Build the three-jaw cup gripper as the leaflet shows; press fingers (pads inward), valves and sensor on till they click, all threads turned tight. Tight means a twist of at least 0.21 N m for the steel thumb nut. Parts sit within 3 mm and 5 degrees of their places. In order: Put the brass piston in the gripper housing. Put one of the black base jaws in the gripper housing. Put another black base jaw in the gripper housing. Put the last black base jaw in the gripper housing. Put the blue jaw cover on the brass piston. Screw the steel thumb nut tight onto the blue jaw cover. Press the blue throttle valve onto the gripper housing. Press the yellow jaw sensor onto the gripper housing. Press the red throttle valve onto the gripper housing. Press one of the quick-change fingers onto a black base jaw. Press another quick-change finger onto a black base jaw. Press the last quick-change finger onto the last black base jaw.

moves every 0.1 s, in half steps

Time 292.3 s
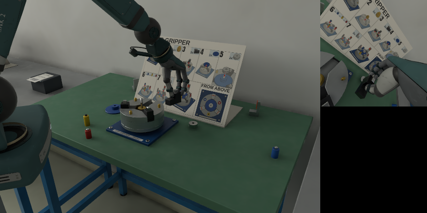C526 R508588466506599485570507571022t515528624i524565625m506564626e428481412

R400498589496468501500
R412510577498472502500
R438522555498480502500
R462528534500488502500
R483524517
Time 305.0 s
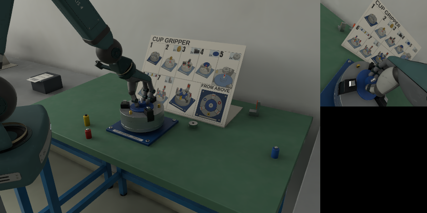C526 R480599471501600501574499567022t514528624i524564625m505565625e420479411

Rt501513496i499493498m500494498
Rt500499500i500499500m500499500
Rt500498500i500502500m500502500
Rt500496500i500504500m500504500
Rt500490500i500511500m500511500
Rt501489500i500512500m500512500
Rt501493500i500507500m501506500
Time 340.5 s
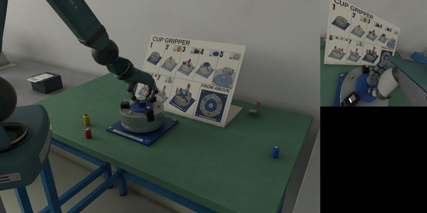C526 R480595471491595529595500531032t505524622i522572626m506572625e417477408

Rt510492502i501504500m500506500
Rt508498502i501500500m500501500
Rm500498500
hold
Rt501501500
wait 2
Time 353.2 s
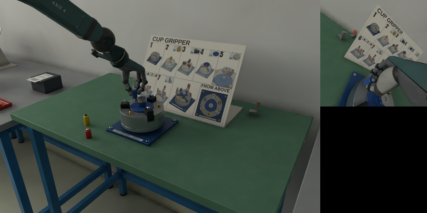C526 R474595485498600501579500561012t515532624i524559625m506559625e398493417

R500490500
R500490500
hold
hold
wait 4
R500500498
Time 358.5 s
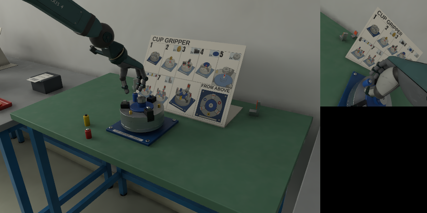C526 R472591484498600500578502563034t515522624i524571626m506571625e395491415

R411498485500490498500
R386524481500486498500
R374542479500484498500
R378548480500484500500
R389548482498484500500
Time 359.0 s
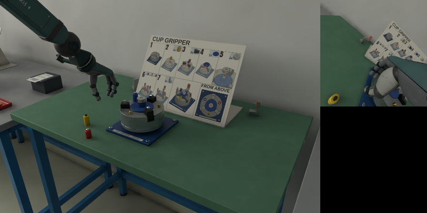C526 R444597479500600501570500572034t515523624i524571626m506571625e383483410

R411542485498486500500
R433534491500490500500
R456522495500494502500
R476510498500496502500
R490504500
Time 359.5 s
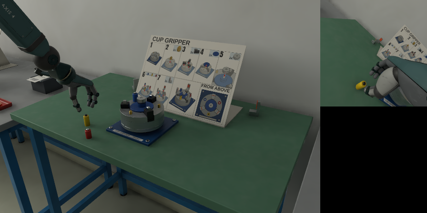C526 R429604476500600500563500577034t515523624i524571626m506571625e379482410

hold
R500500502
hold
hold
hold
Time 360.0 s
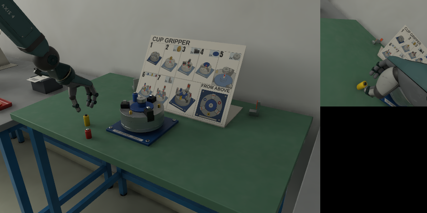C526 R428604476500600500563500578034t515523624i524571626m506571625e379482410

R500510500
R500522500t500503500i500497500m500496500
R500534500m500498500
R500542500m500497500
R500538500t500502500i499498500
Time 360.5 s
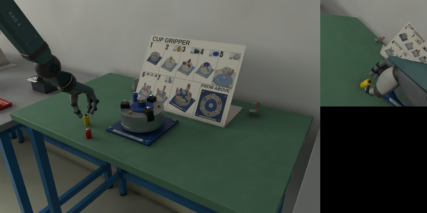C526 R428611476500600500563500578028t515525624i524568626m506569625e383485414

R500528500t500503500i500495500m500495500
R500516500t500503500i500494500m500495500
Rt500504500i500494500m500495500
R502504500i500494500m500495500
Rt499503500i500494500m500495500
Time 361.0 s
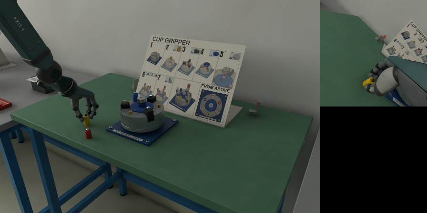C526 R428615477500600500563500578016t516530624i524560626m506561626e385487417

Rt499503501i500494500m500495500
R500502498t500499500i500499499m500494499
Rt501503499i499498499m500499499
Rt501508497i499497498m500498498
Rt501511497i499496499
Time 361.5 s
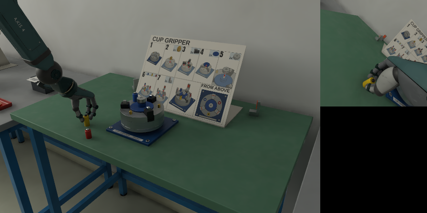C526 R428616476500600500563500578013t516530624i524558625m506559625e385487417

R500500500t500508498
R500498500m500497499
R500484500
R504468499500500500500
R524444488500506500500
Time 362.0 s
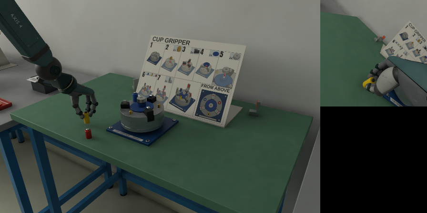C526 R429611476500600500564500577013t515531624i524558626m506559625e383485415

R549426476500512500500t501508498
R579422464500520500500i499495498
R601430454500524500500t501509498m500496498
R618440450500526500500t501510497i499494498m500495498
R622450449500526500500
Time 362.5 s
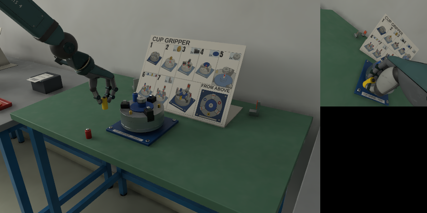C526 R452593466500600500578500563013t515531624i524557625m506559625e382481404

R613462452500522500500
R600474458498518500500
R576492468500514498500
R550506478500508498500
R525512486
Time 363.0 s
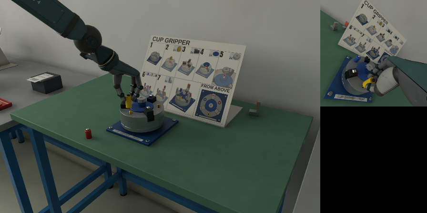C526 R472589459500600500585500553013t515531624i524557625m506559625e389483403

R509510493
R503506496
R500504498
hold
hold
R500500500
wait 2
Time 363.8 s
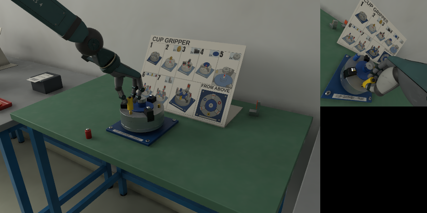C526 R472591458500600500585500553013t515531624i524557625m506559625e390484403

R500502500502502500500
R498506500504506501500
R498508500504506501500
R498510500
R500510500
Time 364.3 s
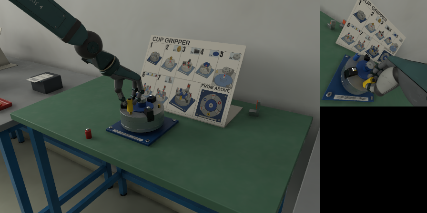C526 R472593458500600502587499550013t515531624i524557625m506559625e391484404

R500510500
R500510500
R500510500
R500508500
hold
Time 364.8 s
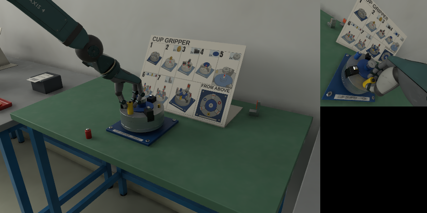C526 R472595458500600502587499550013t515531624i524557625m506559625e392485405

hold
hold
R500502500t502517495i498491497m499492497
R500504500t503526490i497487495m499488495
R500508500t503528489i497486494m499487494
R500514500t503528488i497485494
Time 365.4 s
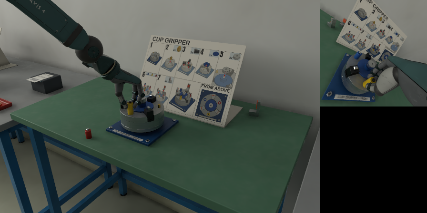C526 R472595458500600502587499550011t516532624i524557625m506558625e393485405

R500520500
R500526500
R498530500t503527489m500487494
R498532500
hold
R498528500
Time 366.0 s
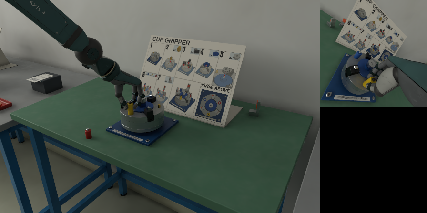C526 R472596458501600503587497550010t516532623i525556625m506558624e393486405

R498518500
R498506500
R498498500500500502500
R498492500
R498492500
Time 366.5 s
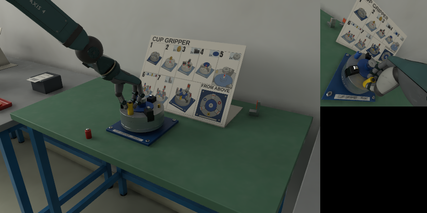C526 R472596458500600502587499550011t516532623i525556625m507558625e392485405

R500492502
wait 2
R500494500t502521493i497489496m499489495
R500496500t501507498i499496499m500496499
Rt500499500i500501500m500501500
R498498500t500497500i500503500m500503500
Rt500496500i500505500m500505500
Rt500489500i500515500m500514500
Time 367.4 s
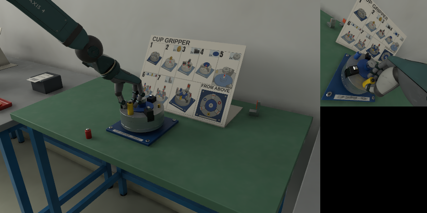C526 R472595458500600503587498550017t516528624i525559626m507561626e392485405

Rt500492500i499513499m500512499
Rt499496500m499507499
Ri499502500m499501500
R500498500
R500486500
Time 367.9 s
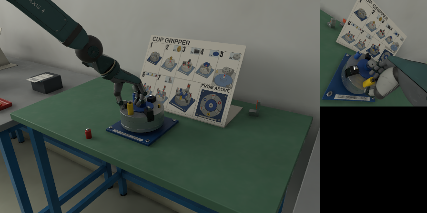C526 R472595458500600502587499550035t515522624i524572625m506572625e392485405

R498472500t500501500
R488456500500498500500m500499500
R472452499500496500500
R440474496498492500500
R410508493498488502500
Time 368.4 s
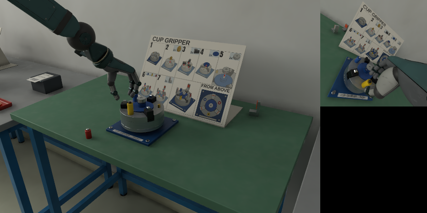C526 R466586458500600502585499553034t515522624i524571626m506571625e384481400

R394542491498486502500
R392562490498486500500
R404568490498486500500
R420566493498488502500
R440554494498492502500
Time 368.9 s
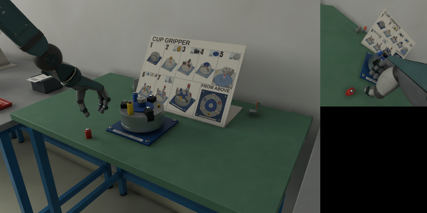C526 R441601455500600500578499563034t515522624i524571626m506571625e378479400

R458538497500494502500
R476520498
R488508500
hold
R500500502
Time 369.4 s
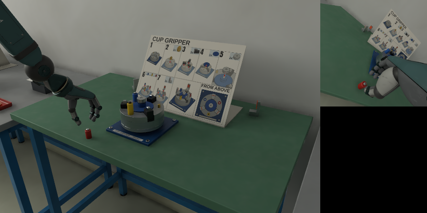C526 R435606454500600500576500565034t515522624i524571626m506571625e379479402

hold
hold
hold
R500510500
R500522500t500503500i499497500m500497500
R500536500m500498500
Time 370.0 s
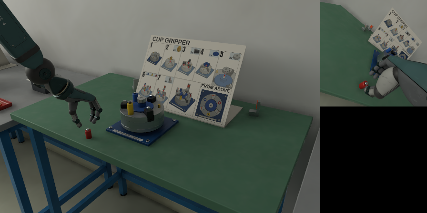C526 R435609455500600500576500565031t515524624i524570626m506569625e381480403

R500542500i500497500m500498500
R500538500t500502500i500498500m500498500
R500528500t500503500i500495500m500495500
R500516498i500494500
R500508498t500503500i500494500m500495500
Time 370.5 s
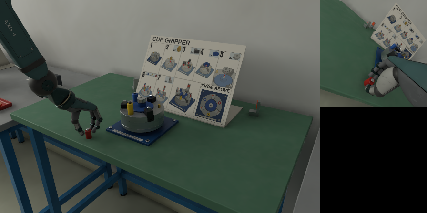C526 R435617454500600500576500565022t515527624i524563626m506564625e387484409

Rt500503501i500494500m500495500
R500502500t500503500i500494500m500495500
Rt500504500i500494500m500495500
R500502500t500501500i500497500m500495500
Rt500503499i500498499m500499499
Rt500508498i499497498m500498498
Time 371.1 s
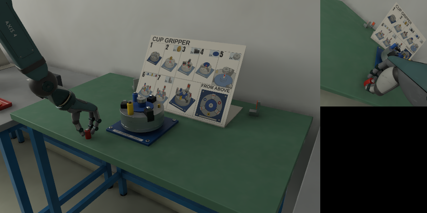C526 R435617454500600500576500565014t515529625i524557626m506558626e388484409

Rt501512497i499495498m500497498
Rt501510497
R500498500
R500486500m500496498
R504468501t501509498m500495498
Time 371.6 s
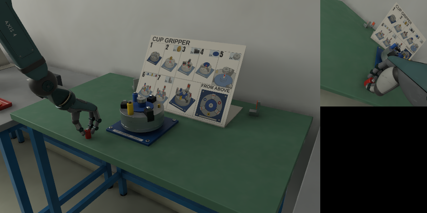C526 R435617454500600500576500565012t515531624i524558626m506559625e387484408

R515440507
R530418513500502500500i499494498
R555406523500504500500
R580408529500506500500t501510497
R600418533500508500500
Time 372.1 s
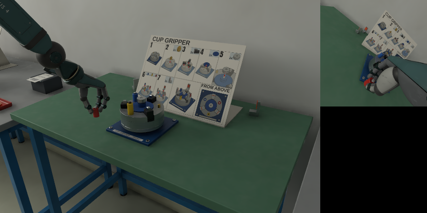C526 R446596459500600500578500562012t515531624i525557625m506559625e379479400

R612430534500510500500
R620444532500510500500
R627458529500510500500
R630476525500510498500
R626494521500510498500
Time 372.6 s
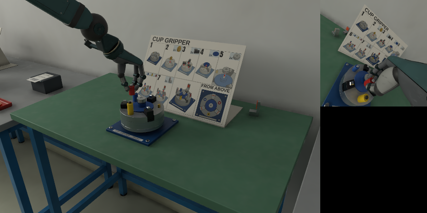C526 R477583468499600500583501555012t515531624i525557625m506559625e392486406

R609518514500510498500
R586538506
R552544502501504496500
R524540500
R507528497
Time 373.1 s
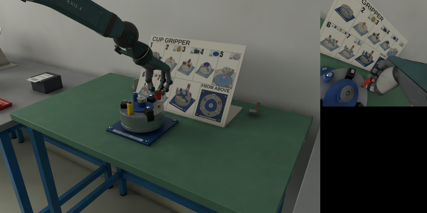C526 R496590470499600500586501551012t515531624i525557625m506559625e406496412

R500516498t502510498
R500506498
R500504500
hold
R500500500
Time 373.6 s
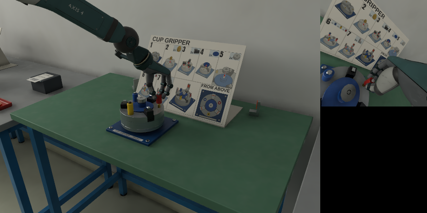C526 R496593470500600500586500551012t516531624i525557626m506559625e407497412

hold
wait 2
R500502500502502502500
R500504500501504504500
R500508498501504504500
R500510498
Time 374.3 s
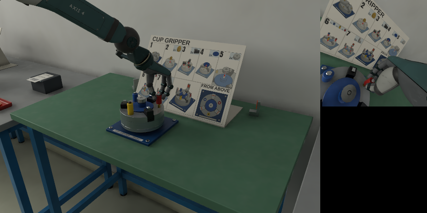C526 R496593470498600501587501549012t516531624i525557626m506559625e407498413

R498510500
R498510500
R500510500
R500512500
R500508500
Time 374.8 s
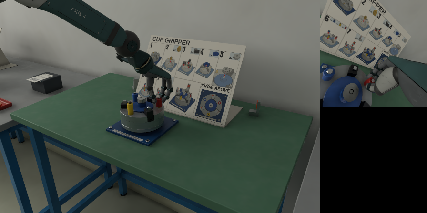C526 R496596470498600501587502549012t516531625i525557626m506559625e408499413

hold
hold
R500502500t502514496i498493497m500494497
R500504500t503523492i497488496m499490495
R500508500t504529488i496485494m499487493
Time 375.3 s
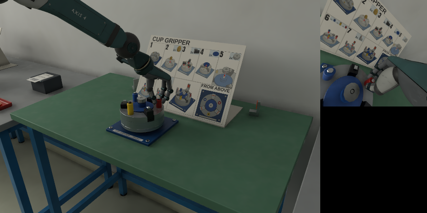C526 R496597470498600501587501549011t516532624i524556625m506558625e409499413

R500514500
R500520498t504529488i496485494m499486494
R500526498
R500530498
R500534498t502528488
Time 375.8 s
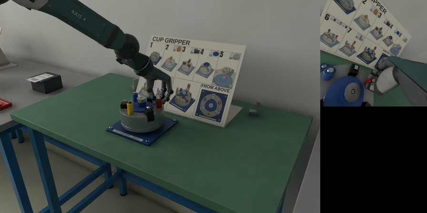C526 R496598470499600501587500549010t516532624i523556626m505558625e409499414

hold
R500528498
R500518498
R500506498
R500498498
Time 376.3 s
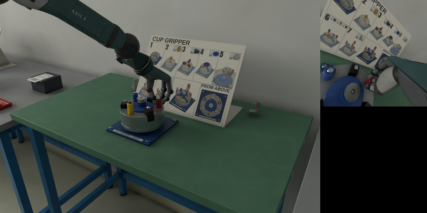C526 R496597470498600501587501549010t516532624i523557626m504558625e409499414

R500492498
R500492498
R500492498
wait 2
R500494498t501515495i499492497m501493497
R500496498t500501500i500499500m500499500
Rt500498500i500502500m500502500
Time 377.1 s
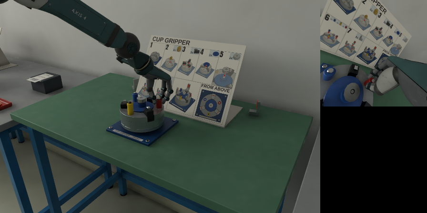C526 R496597470498600501587501549012t516531624i524557626m505558626e409499413

Rt500496500i500504500m499504500
Rt500491499i500511499m500511499
Rt499488500i500515499m501513500
Rt499494500i500511499m502509500
Ri500505500
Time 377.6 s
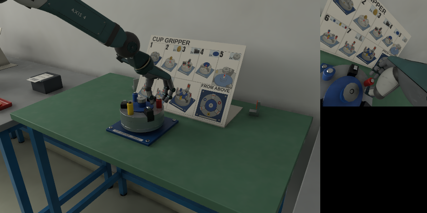C526 R496597470498600501587501549034t515521624i524570625m505570625e408499413

R500498500t500502500
R500484500i500499500
R497468504t500499500i500501500m500501500
R485460518504502501500t500499500i500501500
R469462542508502503500i500501500
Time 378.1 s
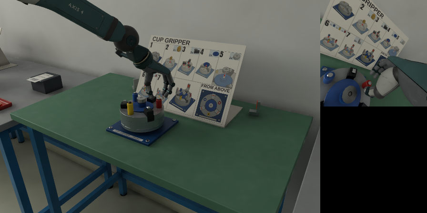C526 R495591471498600502587501548037t515521624i524573625m506572625e406497413

R447474574512500504500
R433488600513498504500
R426500616515498505500
R427506624517500507500
R431514626519500507500
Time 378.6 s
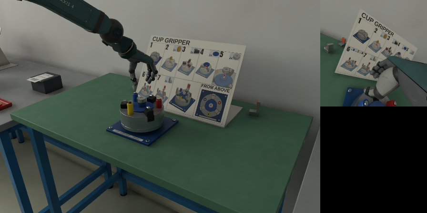C526 R479588497493599515587499549037t515521624i524573625m506573625e400496421

R433518627519500509500
R438522630519502509500
R442524632517502509500
R446528633516500511500
R450530632515500510500
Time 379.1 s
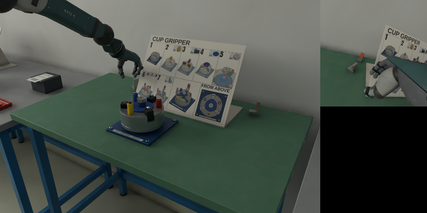C526 R464593528486595528588499548037t515521624i524573625m506573625e399508436

R458530623513500508500
R464528612511500506500
R471522589510498504500
R481516564506498503500
R490510535
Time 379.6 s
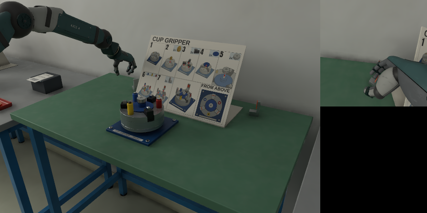C526 R454600557479591536587501549037t515521624i524573625m506573625e398526450

R495504515
hold
hold
hold
R500500500
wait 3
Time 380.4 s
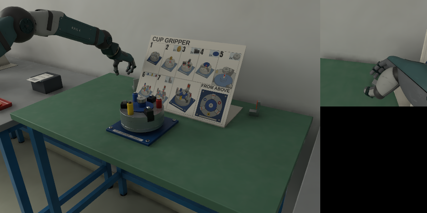C526 R454601560479591536587501549037t515521624i524573625m506573625e398528451

B505500500
B517500500
B529500500
B533500500
B525500500
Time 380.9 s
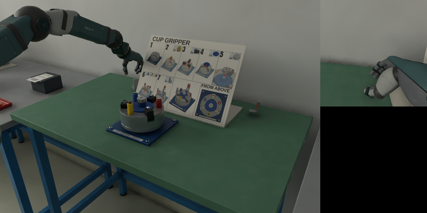C526 R465601562479591536587501549037t515521624i524573625m506573625e408528453

hold
hold
hold
hold
hold
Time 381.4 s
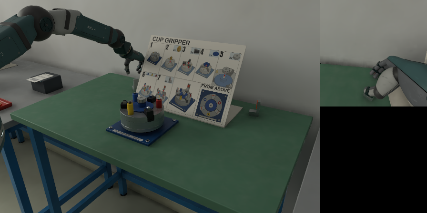C526 R466601563479591536587501549037t515521624i524573625m506573625e410528454

hold
R500510498
R502524498
R505540497
R505550495
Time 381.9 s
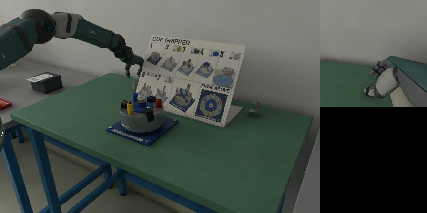C526 R466607562479591536587500549037t515521624i524573625m506573625e411530455

R503556492502502500500t500503500i500499500m500498500
R503556492t500502500i500497500
R503544492t500502500i500499500
R503532494t500504500i500496500m500495500
R503516496i500496500m500495500
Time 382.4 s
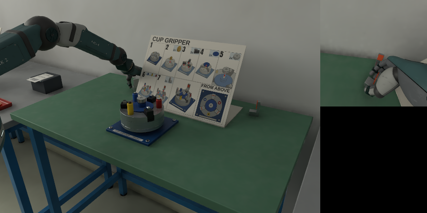C526 R467618561479591537588500548030t515525624i524570625m506569625e412535456

R502508498500500500500t500504500i500496500m500495500
Rt500504500i500495500m500495500
Ri500495500m500495500
R500502500t500504500i500495500m500495500
Rt500501500i500499500m500499500
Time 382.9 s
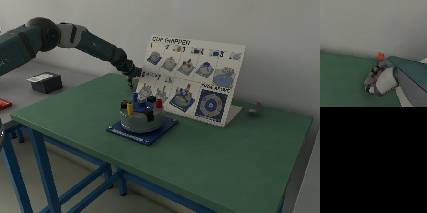C526 R467619561479591537588500548022t516527625i524565626m506563626e412536456

Rt500502499m500499499
hold
R500502500496494497500m500499499
R500500500489488494500
R499500504482476487500
R497500506475466482500
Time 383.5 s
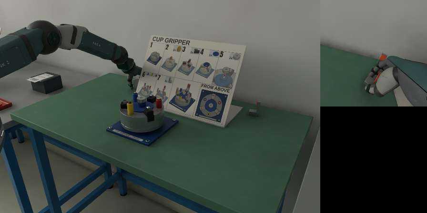C526 R467619561482595526581499559022t516527624i524565626m506563625e413539457

R497500508473458477500
R497500506475458478500
R497500504481464481500
R497500504486474486500
R498500502493484491500
